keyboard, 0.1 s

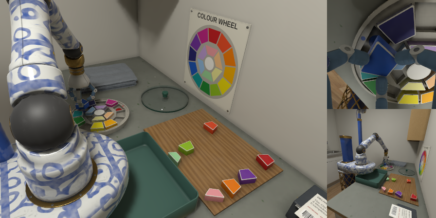R -353 552 849, -1 100 -2, 94 0 -34, 39, tips 0 -27 133, 24 14 133, -24 14 133. Base. Camera 614, 2 56 83, 100 -3 0

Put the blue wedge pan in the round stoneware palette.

> a1 f1 w1 x15
